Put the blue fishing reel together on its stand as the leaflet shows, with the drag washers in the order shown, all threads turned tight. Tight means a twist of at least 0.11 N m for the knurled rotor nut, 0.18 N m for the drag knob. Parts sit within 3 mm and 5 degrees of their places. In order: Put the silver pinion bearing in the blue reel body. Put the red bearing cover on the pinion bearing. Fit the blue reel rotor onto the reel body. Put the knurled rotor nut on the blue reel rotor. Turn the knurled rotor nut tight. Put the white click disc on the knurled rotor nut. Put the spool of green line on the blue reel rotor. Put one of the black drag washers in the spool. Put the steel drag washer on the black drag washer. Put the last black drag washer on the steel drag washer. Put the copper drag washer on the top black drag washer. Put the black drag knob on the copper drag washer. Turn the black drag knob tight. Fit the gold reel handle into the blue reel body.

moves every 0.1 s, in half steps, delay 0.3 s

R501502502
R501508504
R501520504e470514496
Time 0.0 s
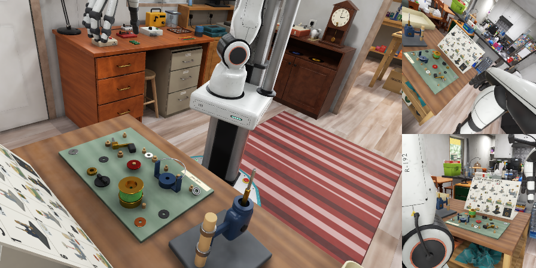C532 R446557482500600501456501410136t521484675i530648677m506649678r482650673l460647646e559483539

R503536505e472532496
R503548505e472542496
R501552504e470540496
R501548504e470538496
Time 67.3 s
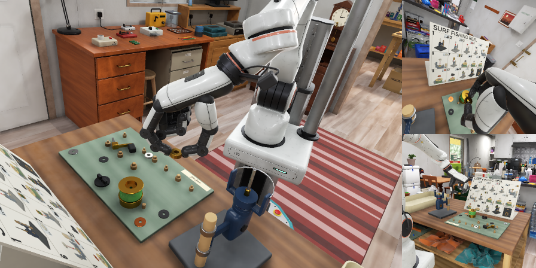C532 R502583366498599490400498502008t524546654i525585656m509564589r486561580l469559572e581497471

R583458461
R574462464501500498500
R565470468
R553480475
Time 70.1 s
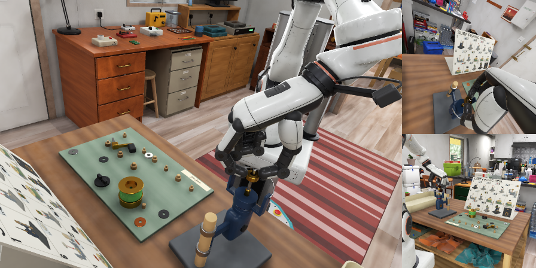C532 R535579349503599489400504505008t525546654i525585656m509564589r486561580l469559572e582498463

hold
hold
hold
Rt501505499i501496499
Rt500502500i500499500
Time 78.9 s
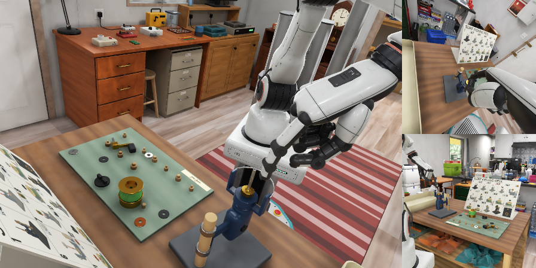C532 R562570349514599500401514506000t546611634i541656672m508557591r486553584l469553578e585499458

R489516501
R477506500
R475500501i500501500
R478500506
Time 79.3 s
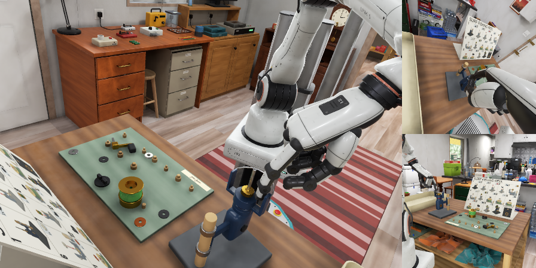C532 R563581349515599500401515506000t546611634i541656672m508557591r486553584l469553578e585500457

R482500514i499506498
R485502517i498508497
R490502522i497509497
R495502526i496508498
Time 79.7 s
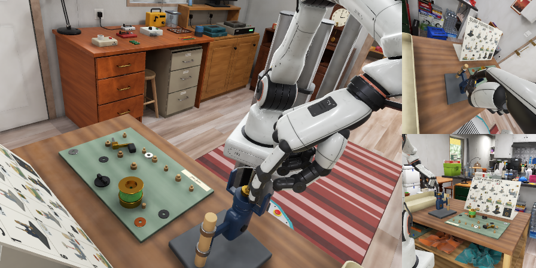C532 R558581348515599500401515505000t546611634i542650674m508557591r486553584l469553578e584499457

R503500526i494502500
R512502524i493499501
R519502520i494497501
R523502515i497496502
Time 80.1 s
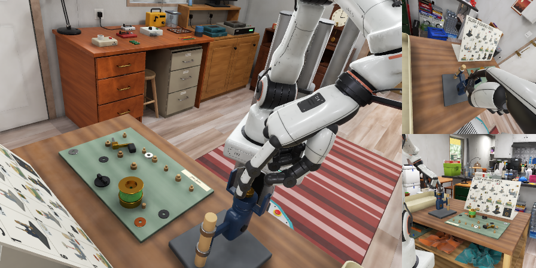C532 R554581352515599499401515504000t546611634i545662670m508557591r486553584l469553578e584499461

R525502509i499494502
R526502505i500493503
R530502498i501493503
R529502491i501494502
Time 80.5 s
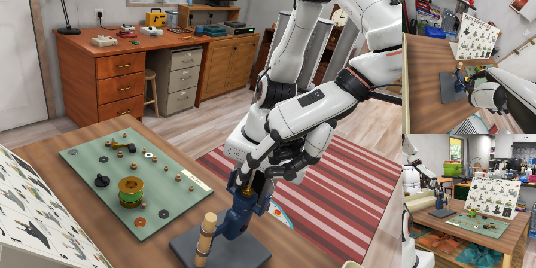C532 R557581356515599499401515506000t546611634i537663670m508557591r486553584l469553578e584498464

R523502484i502495501
R515500477i504498500
R503500474i503502499
R492502475i502503499
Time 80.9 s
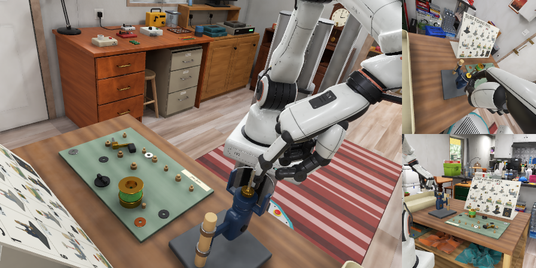C532 R562582355514599499401514506000t546611634i537655673m508557591r486553584l469553578e585498463

R484502483i501503499
R479502492i501502500
R477502500
R478502506i500505498
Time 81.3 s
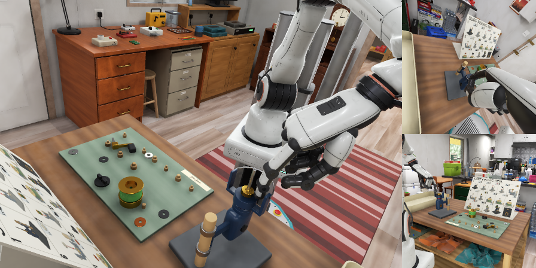C532 R562581350515599500401514506000t546611634i540653673m508557591r486553584l469553578e585499458

R482500514i499506498
R487502517i498508497
R492502523i496509497
R497502526
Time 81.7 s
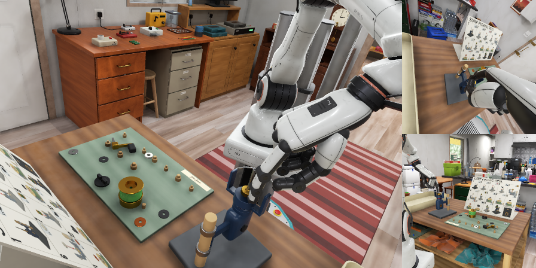C532 R558581348515599500401515505000t546611634i543650674m508557591r486553584l469553578e584499457

R503500526i494501500
R510502524i494498501
R517502519i495497502
R522502517i498495502
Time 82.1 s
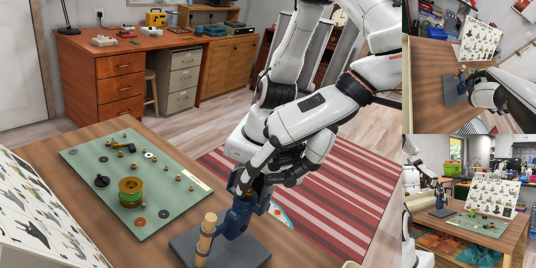C532 R554581351515599499401515504000t546611634i544662670m508557591r486553584l469553578e584499460

R526502511
R528502506i500494502
R533502501i501492503
R534502497i502492503
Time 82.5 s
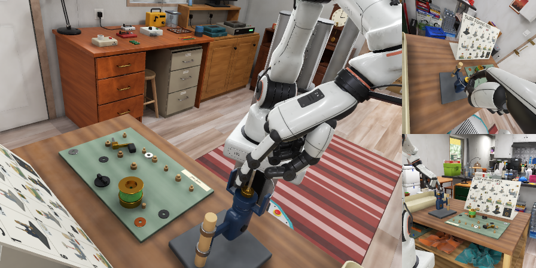C532 R556581356515599499401515506000t546611634i537663670m508557591r486553584l469553578e584498464

R524502496i503495502
Ri503500500
Ri502502499
hold
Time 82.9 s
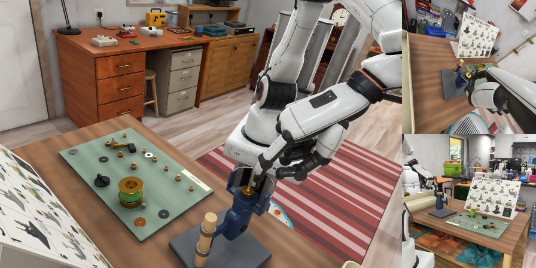C532 R562581356514599499401514506000t546611634i538655673m508557591r486553584l469553578e585498464

R502500501
R505500489i500501500
R507500475499500502500
R500500471
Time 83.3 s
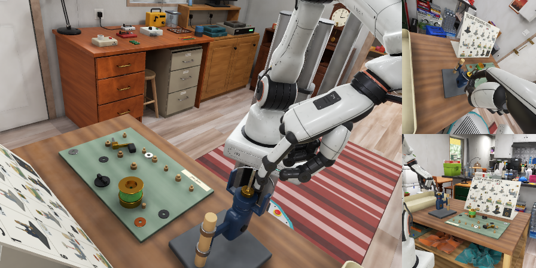C532 R563581355515599500401515506000t546611634i541655672m508557591r486553584l469553578e585498463

R488502474
R481502485
R477502492
R477502500i501506498
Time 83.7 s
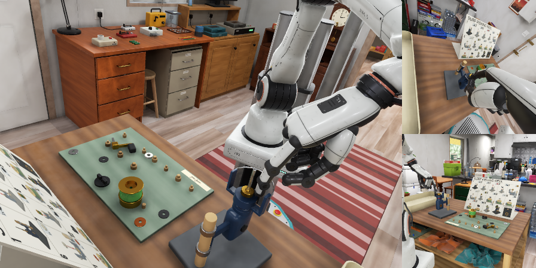C532 R563581351514599500401514506000t546611634i541656672m508557591r486553584l469553578e585499459

R479502507
R482502514i499507497
R487500517i498507497
R492500523i496506498
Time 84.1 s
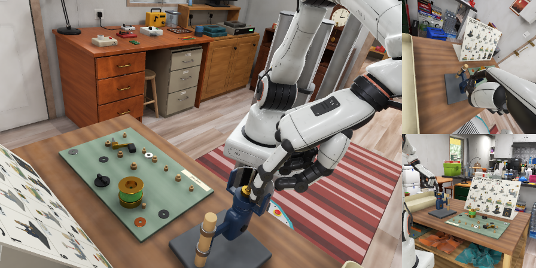C532 R558581348514599500401514505000t546611634i542652674m508557591r486553584l469553578e584500457

R497502524i495502499
R504502524
R511502522i497497501
R516502517i499498501
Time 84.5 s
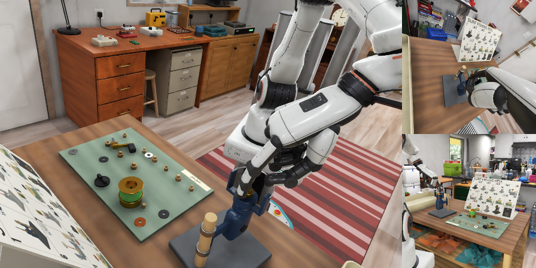C532 R554581351514599499401514505000t546611634i543660670m508557591r486553584l469553578e584499460

R519502515
R524502511i501496502
R526502505i501495502
R528502497i501493503
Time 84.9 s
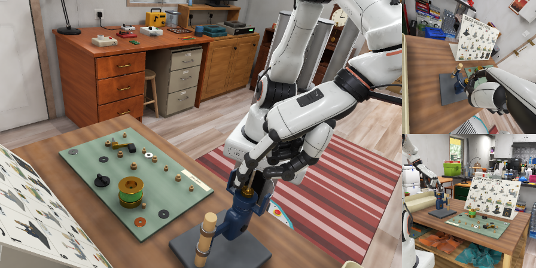C532 R555581355514599499401514506000t546611634i539662670m508557591r486553584l469553578e584498463

R530502490i502492503
R526504482i503491503
R520504474i503491504
R504504470i504493503
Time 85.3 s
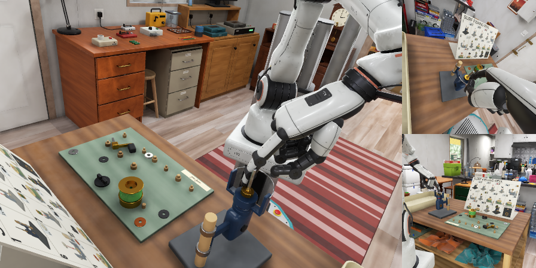C532 R559581356513599499401513507000t546611634i538661670m508557591r486553584l469553578e584498464

R492502475i501501500
R483500485i501504498
R479500492
R478502498i500506498
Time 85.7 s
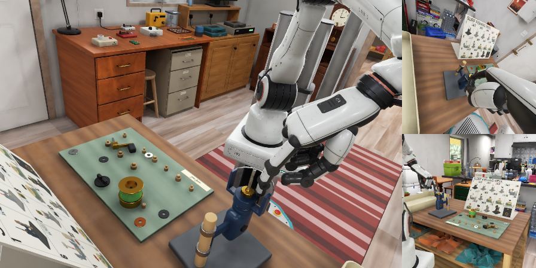C532 R563581351513599500401513507000t546611634i540652674m508557591r486553584l469553578e585499459

R478502504i499507498
R482500514i499508497
R486500519i498507497
R492500523i496506498
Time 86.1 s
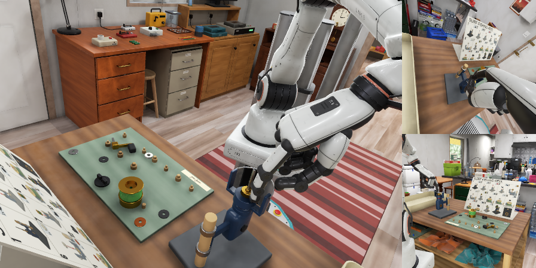C532 R558581348514599500401514505000t546611634i542651674m508557591r486553584l469553578e584500457

R498502522i495502500
R504502522
R509504521i497497501
R516502519
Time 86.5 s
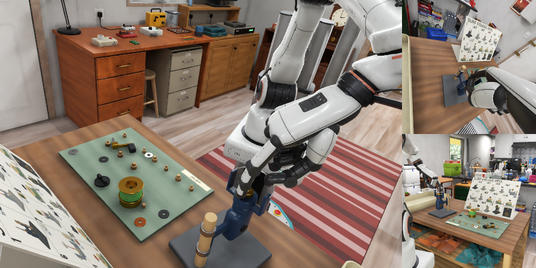C532 R554581351514599499401514504000t546611634i543660670m508557591r486553584l469553578e584499460

R520502516i499495502
R525500509i501494502
R526502503i501493503
R530502498i502493503
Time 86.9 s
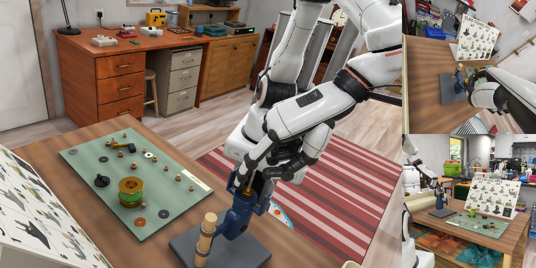C532 R555581355514599499401514506000t546611634i539661670m508557591r486553584l469553578e584498463

R529502491i502493503
R524504482i503494502
R518504474i504496501
R506502472i504498500
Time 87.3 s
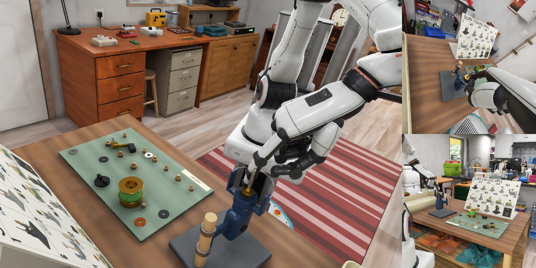C532 R560581356513599499401513507000t546611634i538658672m508557591r486553584l469553578e585498464

R492502477i501502499
R481500485i499504499
R480502490
R480502499i499505499
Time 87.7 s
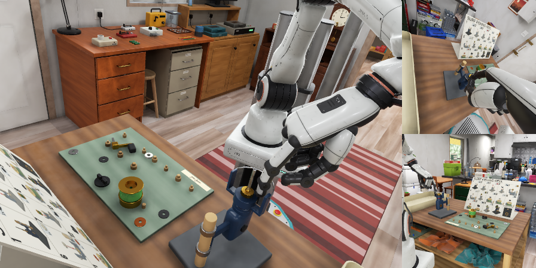C532 R563581351513599500401513506000t546611634i542652674m508557591r486553584l469553578e585499459

R479500507i499506498
R482500514
R485500517i497506497
R490502522i496506497
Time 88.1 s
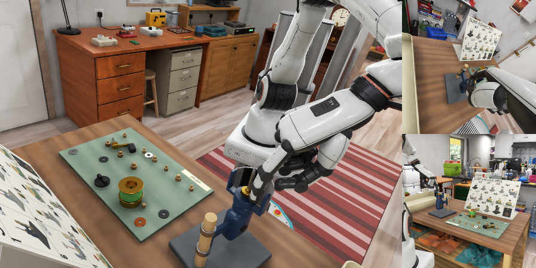C532 R558581348514599500401514505000t546611634i542651674m508557591r486553584l469553578e584500457

R497502524i495503499
R506502522
R511502522i497500501
R514502516i498497501
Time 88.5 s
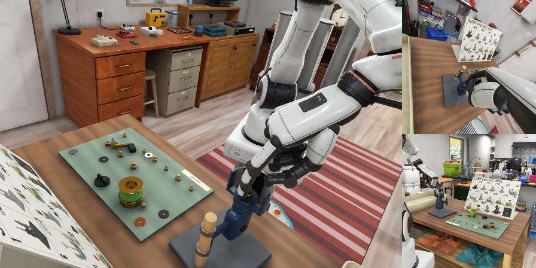C532 R554581351514599499401514504000t546611634i543659671m508557591r486553584l469553578e584499460

R519502514i499495502
R522502510i500495502
R526502505i501494502
R531502500i502494502
